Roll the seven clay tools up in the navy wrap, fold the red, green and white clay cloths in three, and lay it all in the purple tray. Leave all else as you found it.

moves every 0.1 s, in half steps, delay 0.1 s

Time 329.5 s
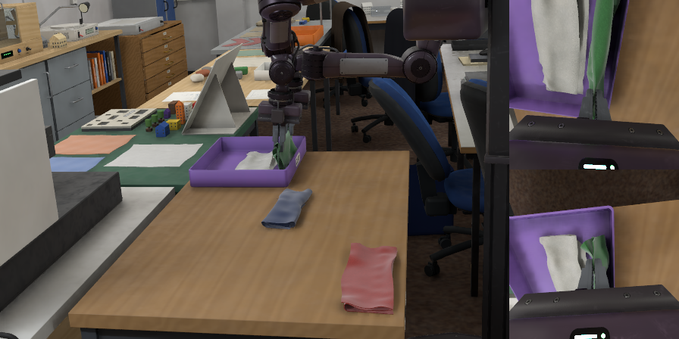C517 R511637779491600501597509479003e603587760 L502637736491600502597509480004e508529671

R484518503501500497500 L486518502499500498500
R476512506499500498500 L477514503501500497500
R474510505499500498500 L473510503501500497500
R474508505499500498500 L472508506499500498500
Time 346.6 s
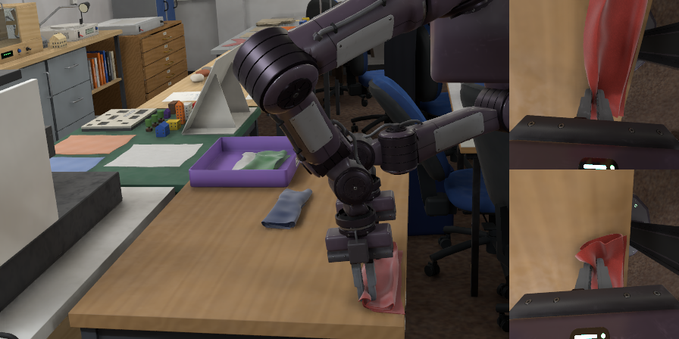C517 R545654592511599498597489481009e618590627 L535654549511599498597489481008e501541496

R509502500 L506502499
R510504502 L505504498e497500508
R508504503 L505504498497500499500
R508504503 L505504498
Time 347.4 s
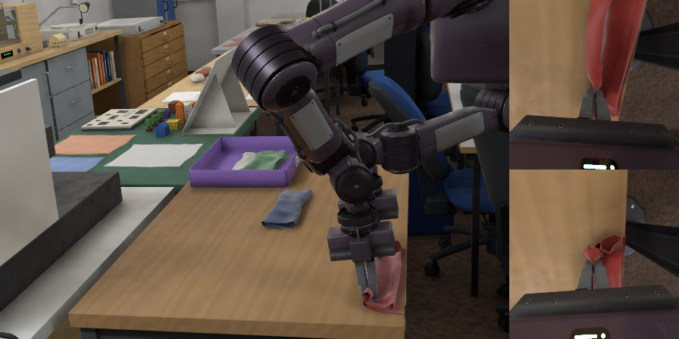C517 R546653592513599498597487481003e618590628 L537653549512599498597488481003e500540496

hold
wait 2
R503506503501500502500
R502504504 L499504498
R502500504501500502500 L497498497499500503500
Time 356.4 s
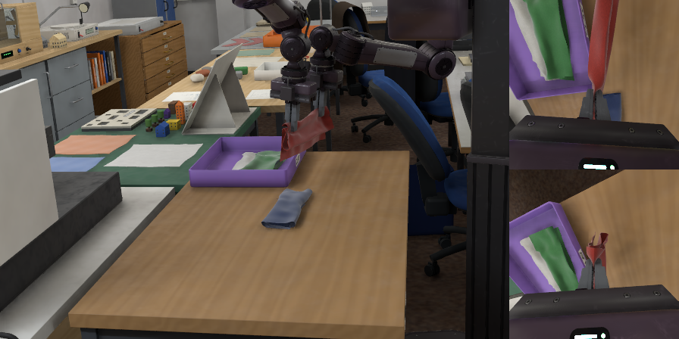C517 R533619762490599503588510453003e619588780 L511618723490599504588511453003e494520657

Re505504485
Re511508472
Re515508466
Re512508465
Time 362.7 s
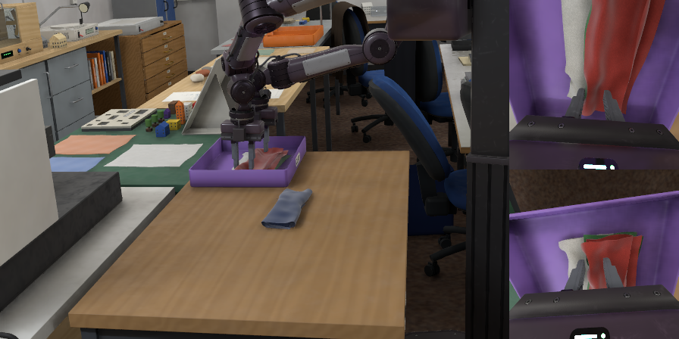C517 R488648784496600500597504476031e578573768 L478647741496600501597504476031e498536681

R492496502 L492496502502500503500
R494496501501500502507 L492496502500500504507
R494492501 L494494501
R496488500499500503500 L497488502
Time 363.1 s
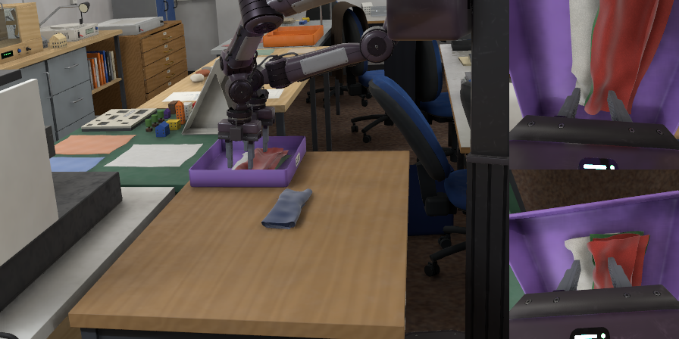C517 R486647784495600501597505476047e576572768 L475647741494600501597506476046e498535681

R500480500 L500480500501500502500
R507472500501500502500 L505472497
R513464499 L514464496e492478495
R520460498 L521458497e492474495
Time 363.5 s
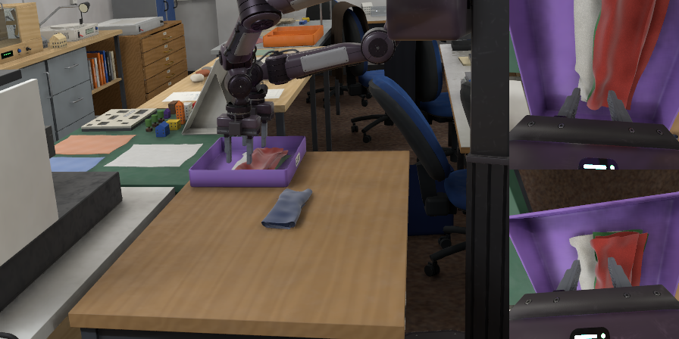C517 R486642784494600501597507477047e579574768 L476641741493600502597507476046e497532679

R526454496 L529454494
R532452495501500502500 L535452493
R534452494 L537452492499500503500
R534452494 L538452494
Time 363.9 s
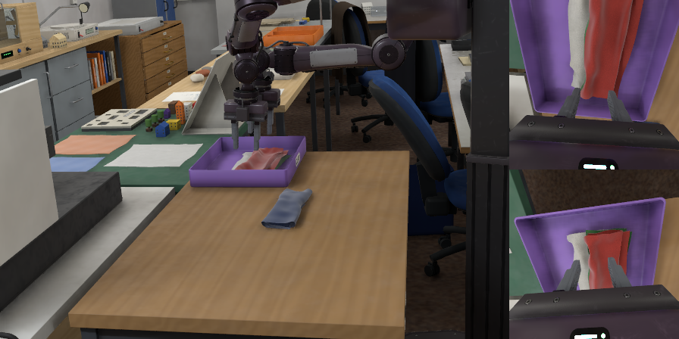C517 R492631783492600502597508477047e586579767 L482631740492600502597508476046e495526674

R530458496 L535458496
R524468497498500501500 L527466495500500500500
R515480498 L517480497
R509490499500500500500 L509490499
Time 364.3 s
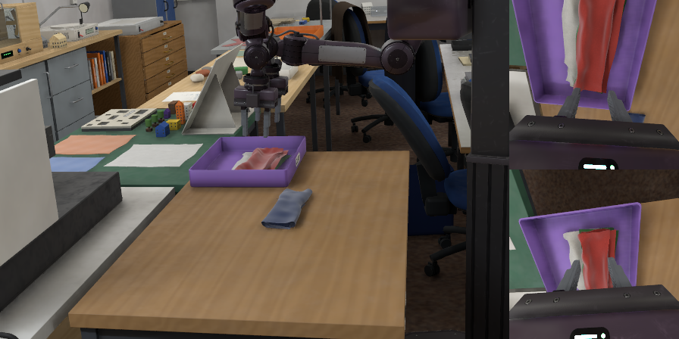C517 R497624782492600501597508476047e590581766 L488624739492600502597508476046e494523671

L506496499
R503498501
hold
hold
R505496501 L504498495
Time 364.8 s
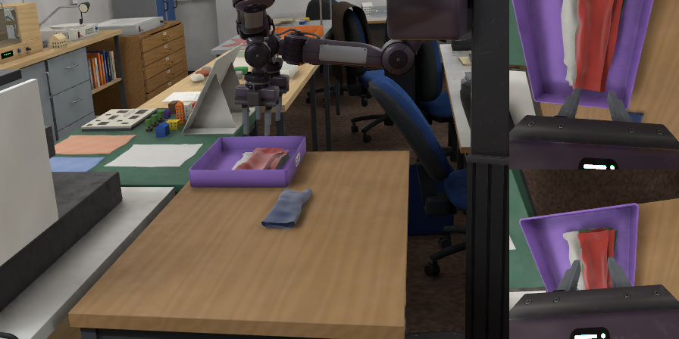C517 R497624782492600501597508476047e590581766 L488624739492600502597508476046e494523671

R509496504501502502500 L505496488500500500511
R518492510500502504500 L509496472
R526486517502502508500 L515494451499500498525
R537482522503502510500 L519494430499498498500e499490443
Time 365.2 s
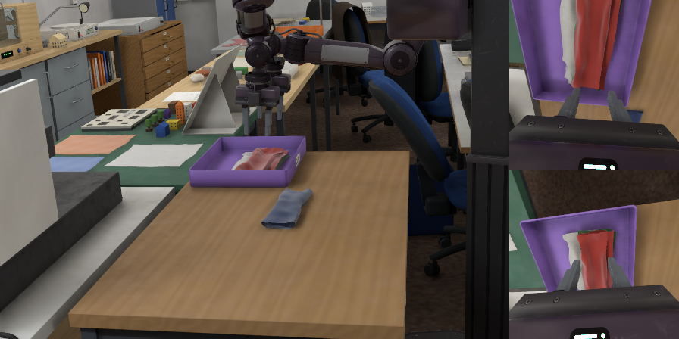C517 R499622784490599502596510475047e595583767 L489623734493600502597508476046e494522664

R543480526502502511500 L522492419501498497539e502486429
R545480529502502511500 L522492415500498496500
R543480530503502512500 L523494414498498497528
R543482530502504511500 L523496417498500497500
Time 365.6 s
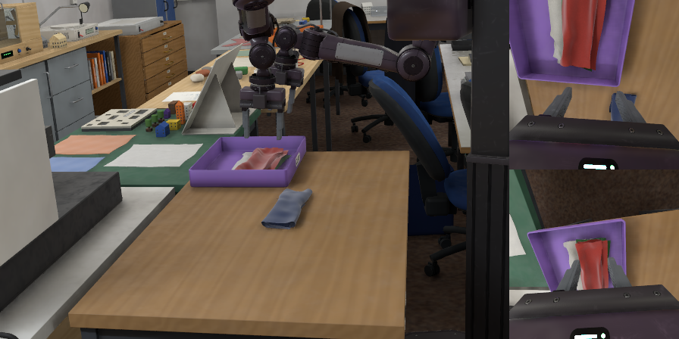C517 R508618790481598504595519474047e605588765 L494622716495600501597505478089e495520647

R543482530502504511500 L522498419
R543482530502504511500 L523502421499498498500
R543484530501506509500 L525506420499498498500
R543486530499506510500e520504472 L526510422500498496500
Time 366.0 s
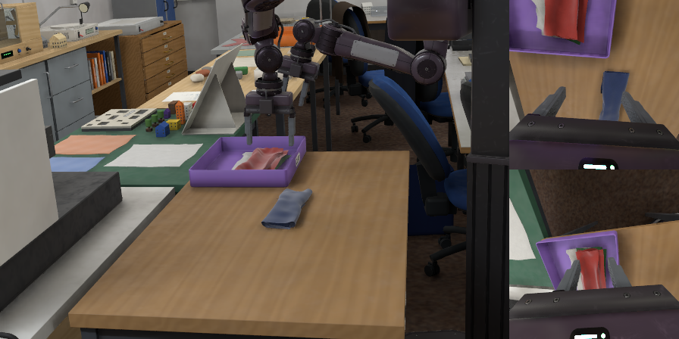C517 R517614796473596506592527472047e614590762 L498622698496600501598504478096e502520629

R541486529499506510500e517502466 L524510423
R541486529501506509500e514500469 L523510426
R541486529500504507500e510500471 L523510428499500498500
R536488525500504507500e508498474 L521508437
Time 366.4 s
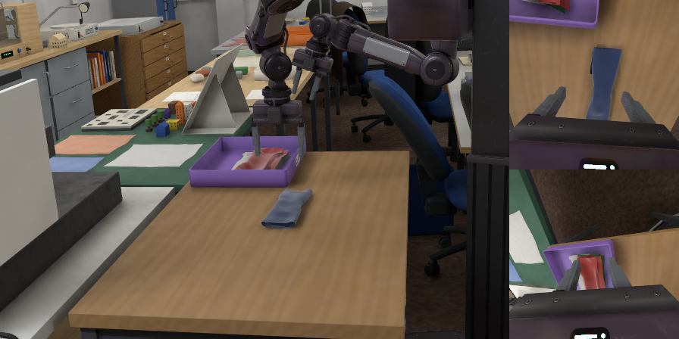C517 R525612802467594507589533468047e617590756 L503624683498600501598502479096e509519618

R528490520501504506500e504498479 L517506450499498498500
R520494514e503500489 L511504468
R511498507e502500499 L505500485
R505500504498500501500e500500504 L502498496
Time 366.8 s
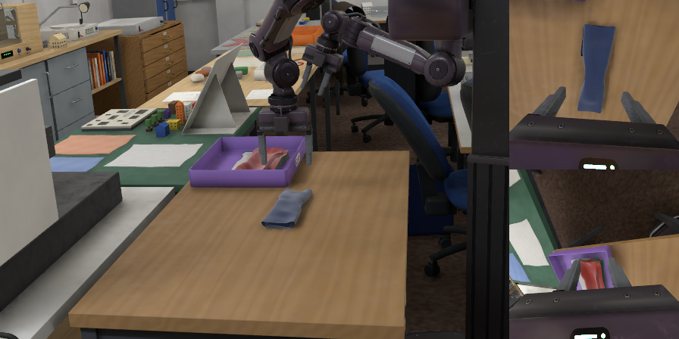C517 R531610806463593508587537466047e618590750 L506626672500600500598500480096e517519608

Re500500504
R503498501
hold
hold
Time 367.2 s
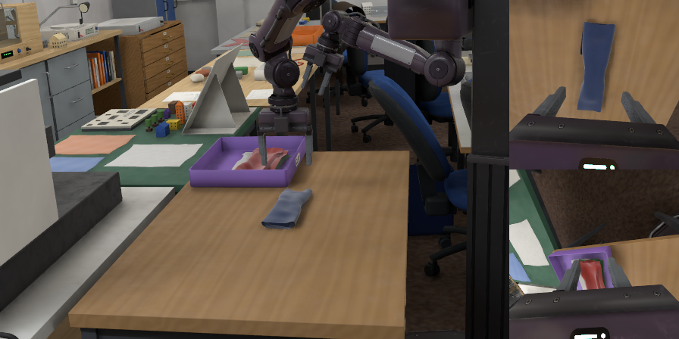C517 R531610807463593507586537466047e619590750 L506626671500600500598500480096e518519608

hold
R503504501 L503504501
R503518501e498518501 L503516501e496516505
R503534501e498536501 L503532501e497534502
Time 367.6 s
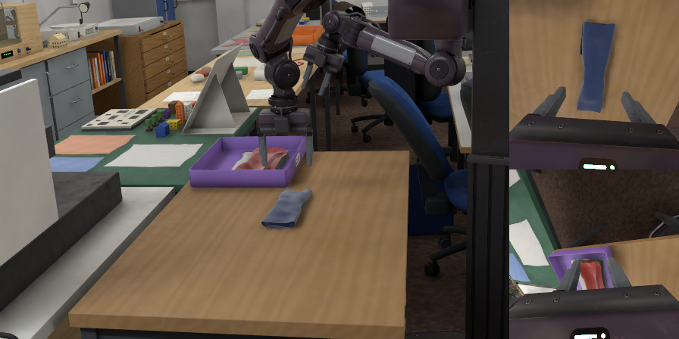C517 R531611807463593507586537466047e619591750 L506628671500600500598500480096e517520608

R503542501e499544503 L503540501e498544501
R503538501e499542503 L503540501e498542501
R503532501e497538502 L503532501e500538500
R503516501e497524502 L503516501e498522501
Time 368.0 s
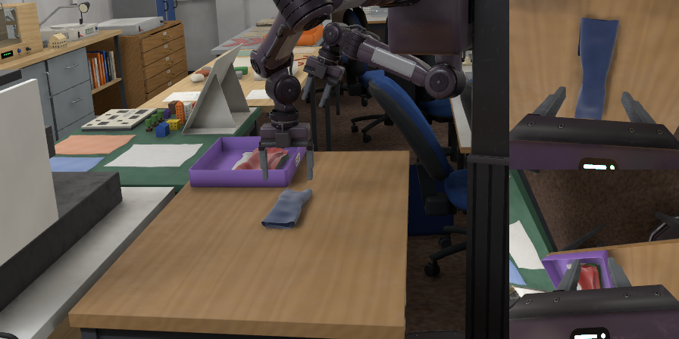C517 R531620807463593507586537466047e619600750 L506637671500600500598500480096e518529608

Re498508504
hold
hold
hold
L503502501
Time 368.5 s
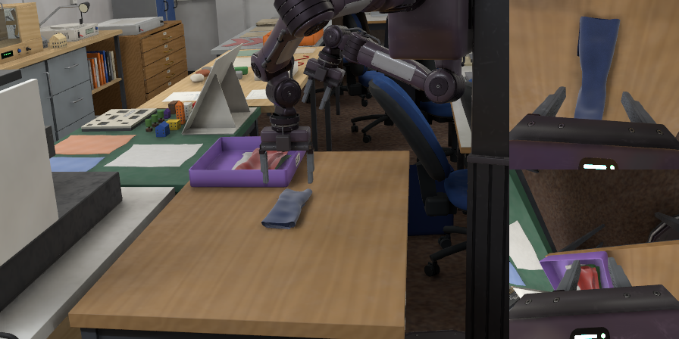C517 R531621807463593507586537466047e619601751 L506637671500600500598500480096e518530608

L503504501
L503512501
L503522501
L503532501
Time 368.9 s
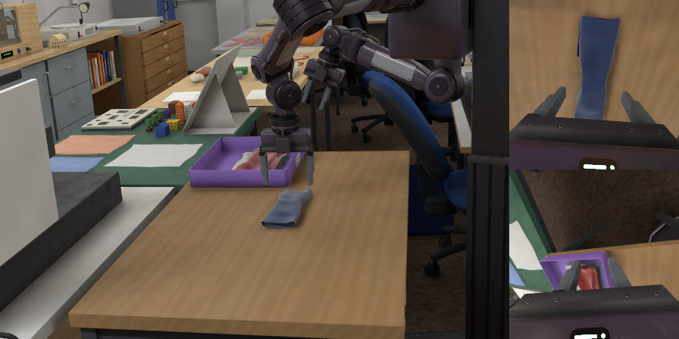C517 R531621807463593507586537466047e619601751 L506640671500600500598500480096e516531609

L501536502
L503536501
L503534501500502500500
L503528501
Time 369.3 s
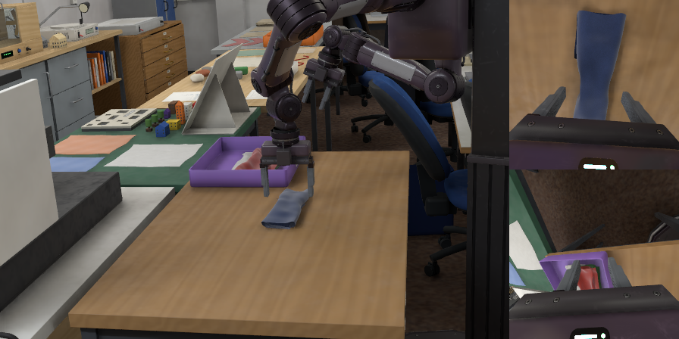C517 R531621807463593507586537466047e619601751 L506648671500600500598500480096e513533613

L503522501500500500500
L503516501
L503512501
L501506502
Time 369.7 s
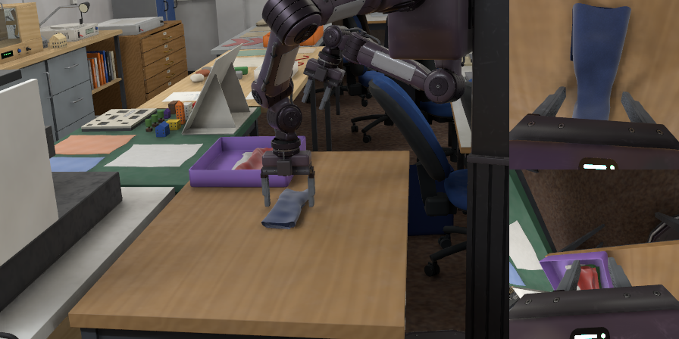C517 R531621807463593507586537466047e619601751 L506653671500600500598500479096e512535615

L503502501
hold
hold
hold
L503498501500500500496
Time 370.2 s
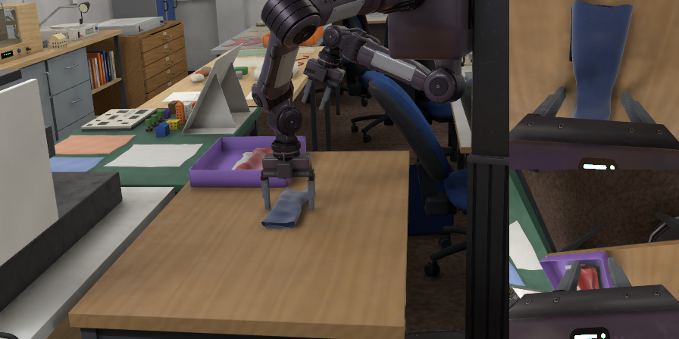C517 R531621807463593507586537466047e619601751 L506653671500600500598500479096e512535615

hold
hold
L501498502500500500496
L503498501500500500496
L503498501500500500496
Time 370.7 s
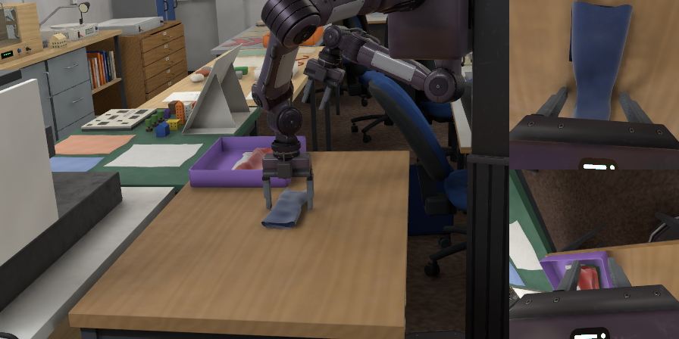C517 R531621807463593507586537466047e619601751 L506653671500600500598500479088e512535615

L503500501500500500496
L502500499500500500496
L502498499500500500496
L503498501501500502496
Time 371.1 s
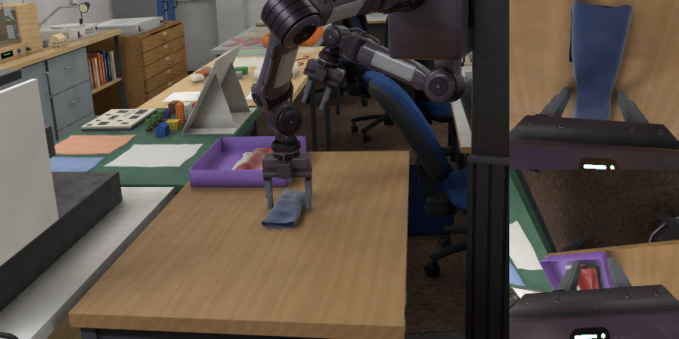C517 R531621807463593507586537466047e619601751 L506654671501600500598499479080e512535615

L503498501501500502496
L503498501500500500496
L503498501500500500496
L501498502498500501496
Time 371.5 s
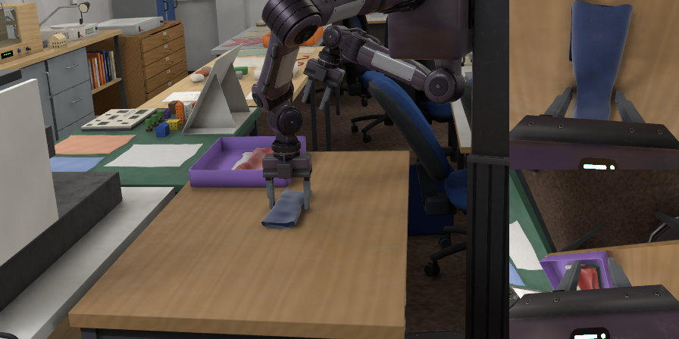C517 R531621807463593507586537466047e619601751 L506653671500600500598500479072e512535614

L503498501498500501496
L503498501500500500496
L503498501500500500496
L503500501500500500496
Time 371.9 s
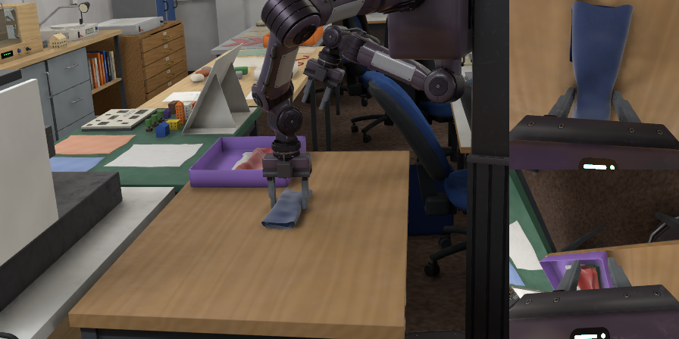C517 R531621807463593507586537466047e619601751 L506653671500600500598500479064e512535615

L503500501500500500496
L503498501500500500496
L502498499500500500496
L502498499500500500496
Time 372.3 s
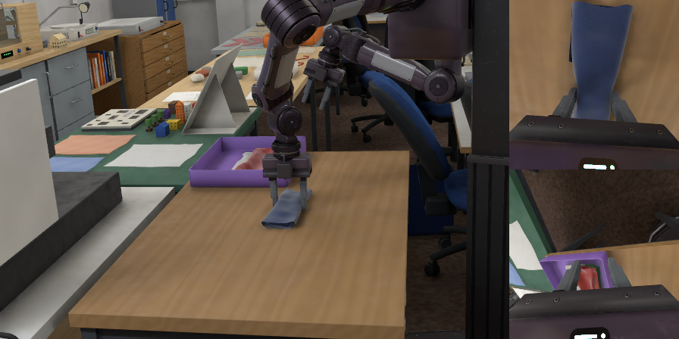C517 R531621807463593507586537466047e619601751 L506654671500600500598500479056e512535615

L503498501500500500496
L503498501500500500496
L503498501500500500496
L501498502500500500496
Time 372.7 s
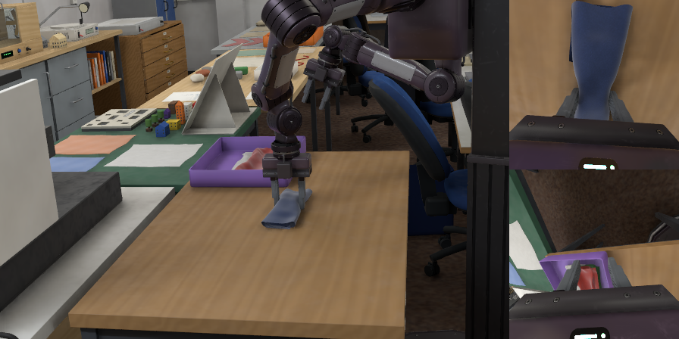C517 R531621807463593507586537466047e619601751 L506654671501600500598499479048e512535615

L501498502501500502496
L503498501501500502496
hold
L503498501500500500496
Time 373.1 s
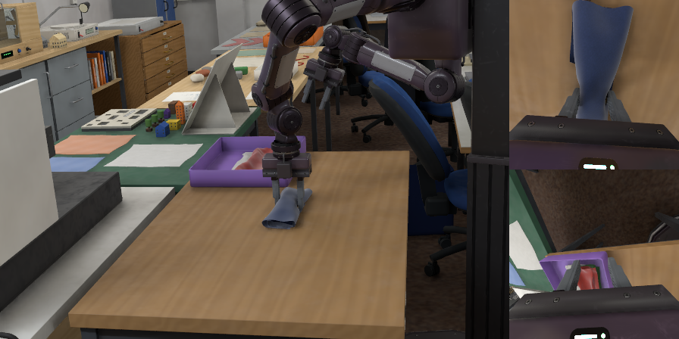C517 R531621807463593507586537466047e619601751 L506653671500600500598500479044e512535615

hold
L503500501500500500496
hold
hold
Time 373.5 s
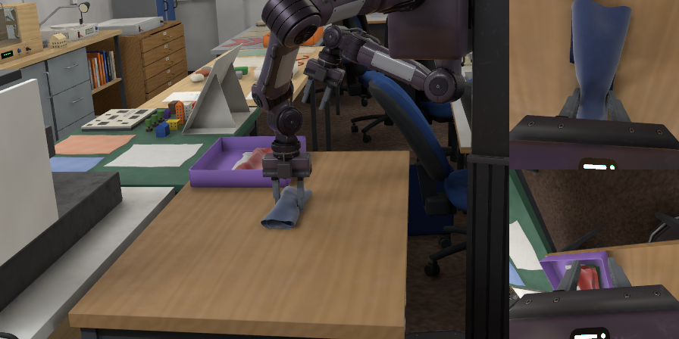C517 R531621807463593507586537466047e619601751 L506653671500600500598500479044e512535615

hold
L502498499
hold
hold
hold
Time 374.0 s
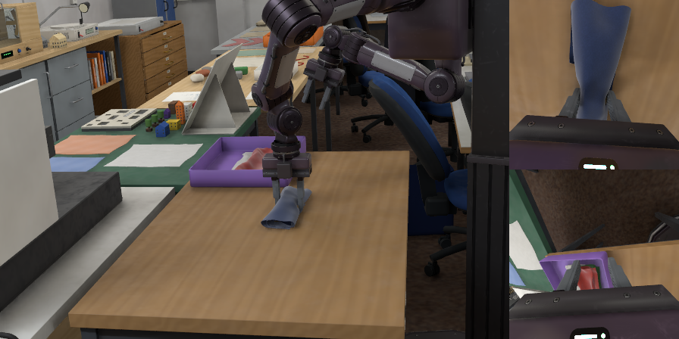C517 R531621807463593507586537466047e619601751 L506653671500600500598500479044e512535614

hold
hold
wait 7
L503500501498500501506
hold
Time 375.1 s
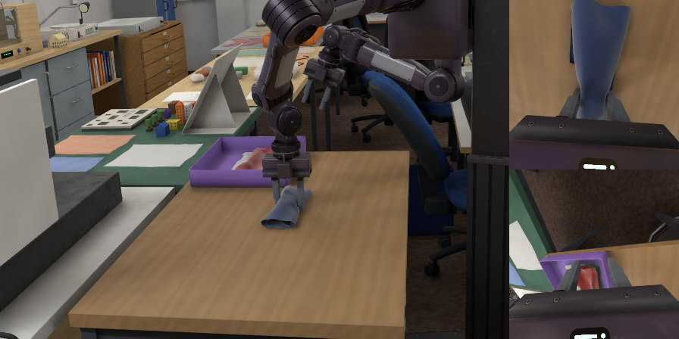C517 R531621807463593507586537466047e619601751 L506653671500600500598500479044e512535615

L503498501500500500500
hold
hold
hold
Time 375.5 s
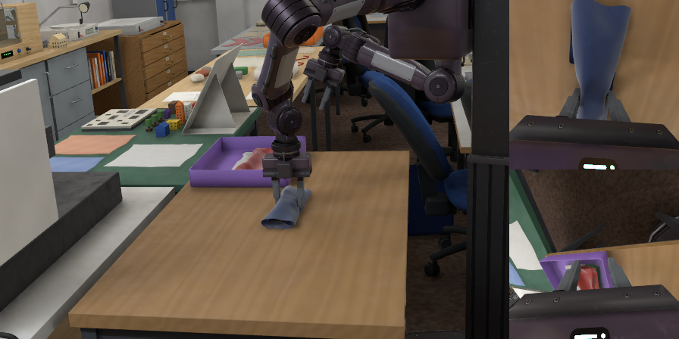C517 R531621807463593507586537466047e619601751 L506653671500600500598500479043e512535615

R503500501
hold
hold
hold
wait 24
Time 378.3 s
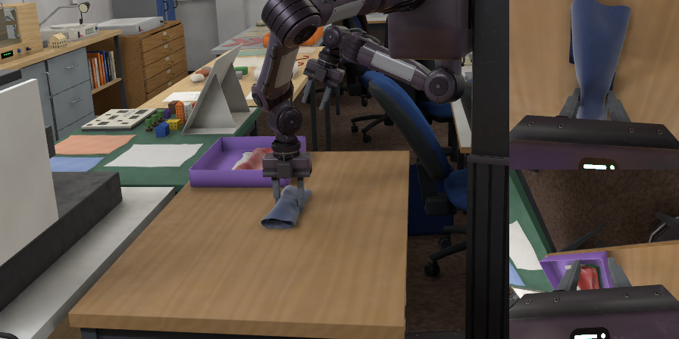C517 R531621807463593507586537466047e619601751 L506653671500600500598500479043e512535615

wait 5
L503496501
L503494501
L501486502
L503476501
L502466499
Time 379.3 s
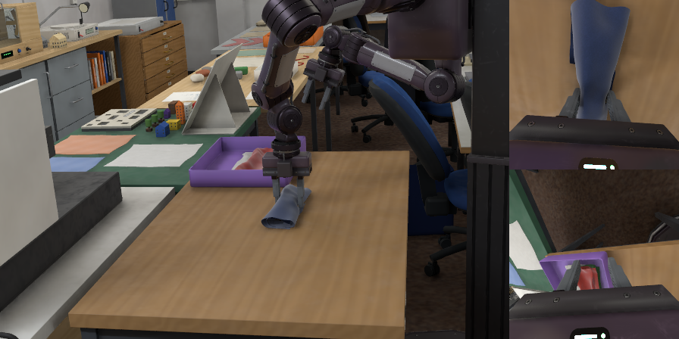C517 R531621807463593507586537466047e619601751 L506651671500600500598500479043e513534613

L502460499
L504458502
L500456504
L500452507498500501500
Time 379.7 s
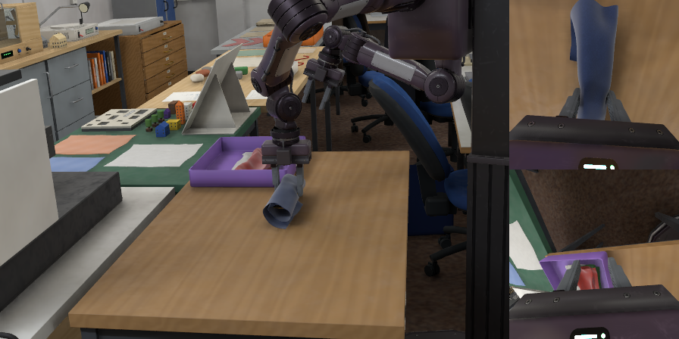C517 R531621807463593507586537466047e619601751 L506643672500600500598500479043e516532610

L500448512
L501446513
L498444513501500502500
L498444513
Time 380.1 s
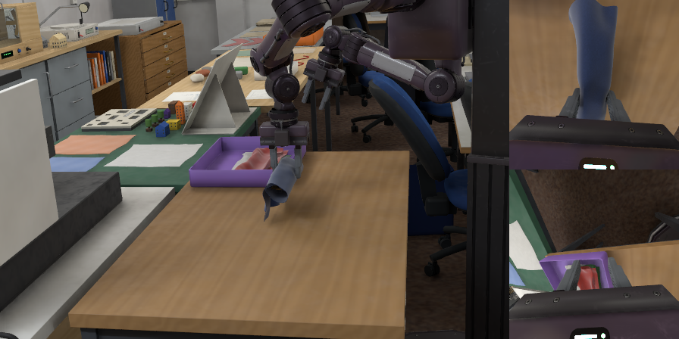C517 R531621807463593507586537466047e619601751 L505632674499600500598501479043e517530608

L499446514
L500454523498500501500
L499462533499500503500
L495474547
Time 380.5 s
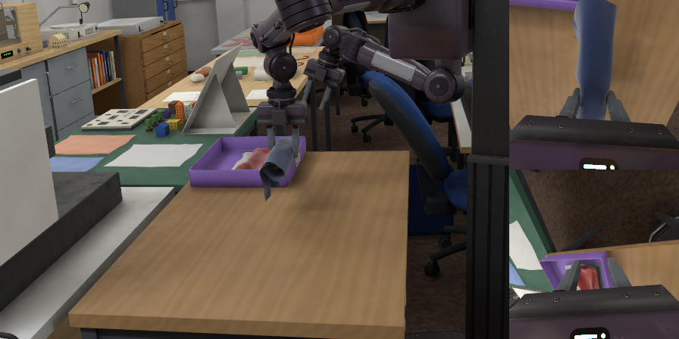C517 R531621807463593507586537466047e619601751 L505622677499600500598501479043e516528609

L494484557e452490552
L494490564e447490564
L494494569501500502500e454492567
L494494569
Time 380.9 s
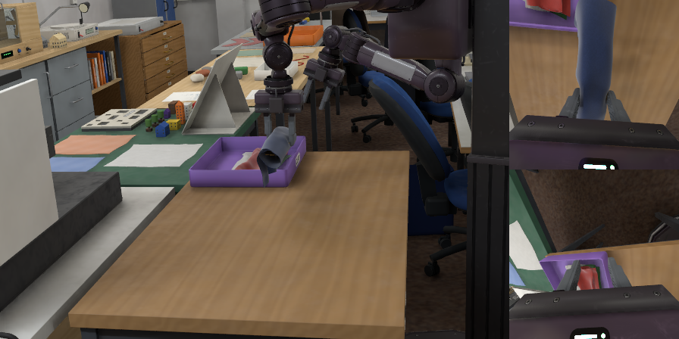C517 R531621807463593507586537466047e619601751 L503618691498600500598502479043e505526623

L494494569501500502500e462490574
L496496568501500502500e466478576
L494494569
L494494569501500502500
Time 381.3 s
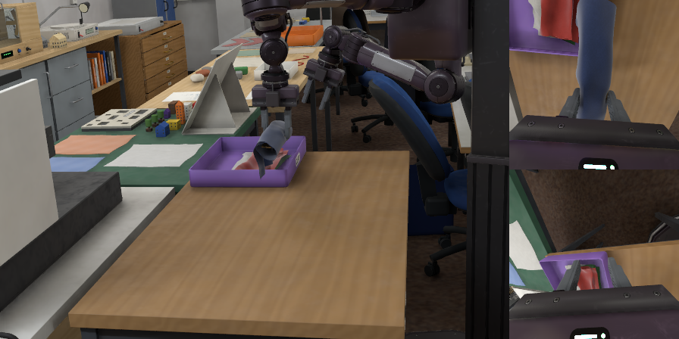C517 R531621807463593507586537466047e619601751 L501617704497600500598503479043e499524635

L494496569e481488574
L494494569502500503500e487478580
L493494567e491484571
L494496564
